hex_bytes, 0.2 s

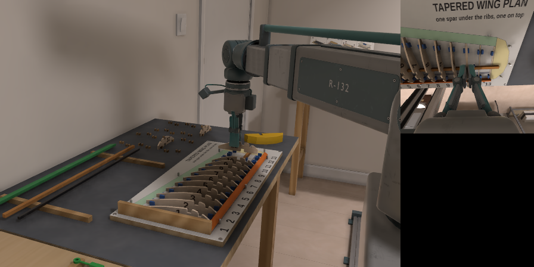R 100 328 1018, 0 100 0, 39 0 92, 3. Camera 397, 1 29 96, 100 -2 0

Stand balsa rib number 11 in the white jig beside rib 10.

8047FD80F800800800FFF
